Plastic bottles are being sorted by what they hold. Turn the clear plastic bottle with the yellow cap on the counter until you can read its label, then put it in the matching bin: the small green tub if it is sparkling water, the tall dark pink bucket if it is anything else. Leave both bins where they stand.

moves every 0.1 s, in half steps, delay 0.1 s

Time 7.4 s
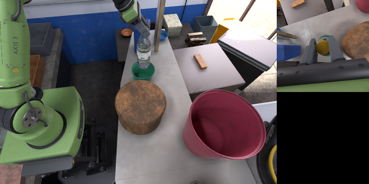C559 R508604384556583501504499400030e431534339

R498616496
R498602492
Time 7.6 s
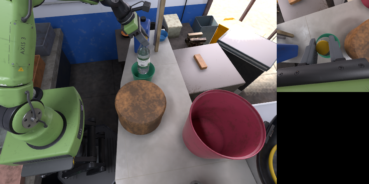C559 R508617384556583502504499400030e434537343

R498584492
R498560492
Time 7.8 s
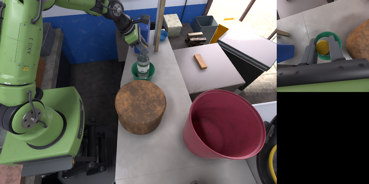C559 R509631384555583502504499400030e437543348

R498538494
R496518496
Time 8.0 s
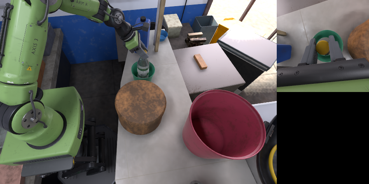C559 R509635384556583502504499400030e438545349

hold
hold
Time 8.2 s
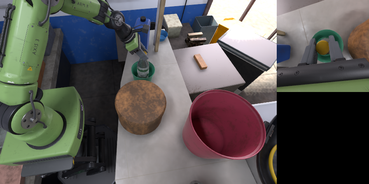C559 R508636384556583502504499400030e438546350

hold
R498504498500500500540
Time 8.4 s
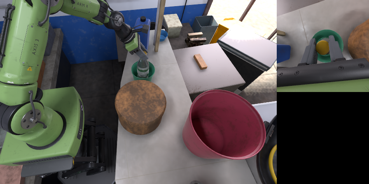C559 R509636384556583502504499400030e438546350

R498504496500500500540
R498504496500500502540
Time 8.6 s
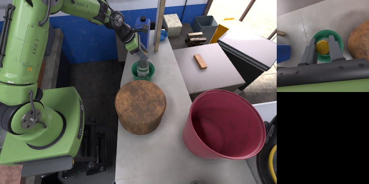C559 R509636384556583502504500400030e438546350

R498502498500500500540
R498498498500500500540
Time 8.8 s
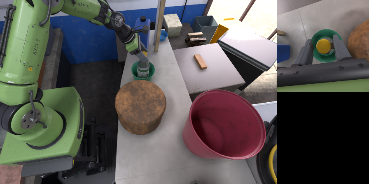C559 R509637384555583502504499400056e439546350

R496496496500500500531
hold
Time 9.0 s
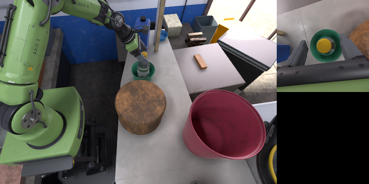C559 R509637384555583502504499400085e438546350

hold
R498492498
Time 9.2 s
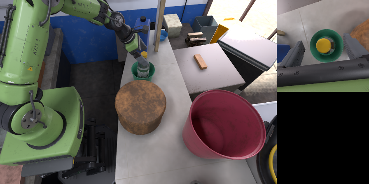C559 R508636384555583502504499400094e438546350

R488472498
R476446496
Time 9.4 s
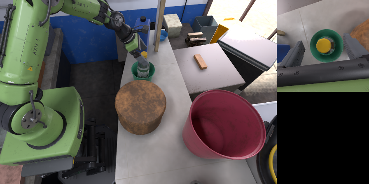C559 R508636384555583501504499400094e438546350

R464420496
R458408496
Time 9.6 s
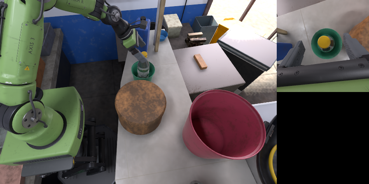C559 R504627384556583502504500400094e434540346

R460412496
R466420496
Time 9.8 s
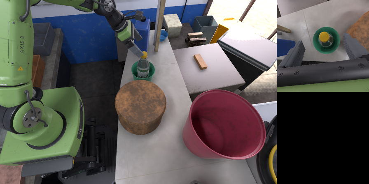C559 R500617383556583502504500400094e430535342

R472434496
R478450498
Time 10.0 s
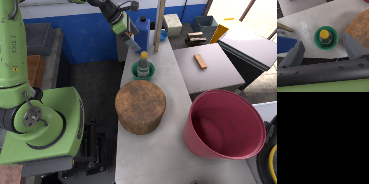C559 R497611383556583502504500400094e428534340

R488472498
hold
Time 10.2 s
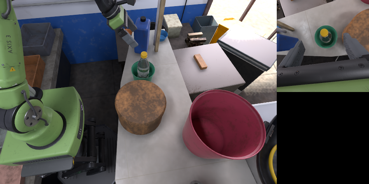C559 R495607383556583502504499400094e425531337

hold
hold
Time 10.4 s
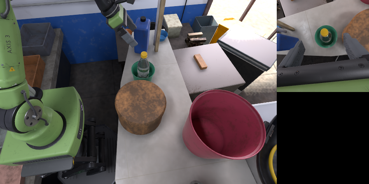C559 R495607383555583502504499400094e425531337

hold
hold
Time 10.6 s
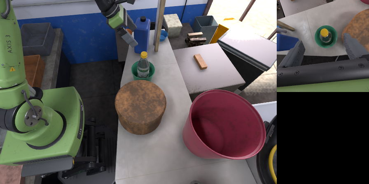C559 R495607383555583502504499400094e425531338

hold
hold
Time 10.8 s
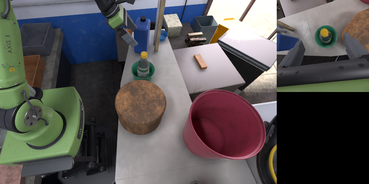C559 R495607383555583502504499400094e425531338

hold
hold
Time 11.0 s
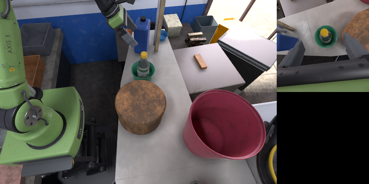C559 R495607383555583502504499400094e425531338

hold
hold
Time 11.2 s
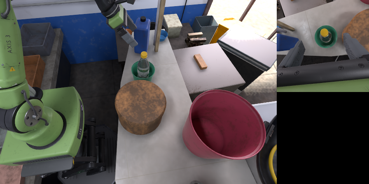C559 R495607383555583502504499400094e425531338

done
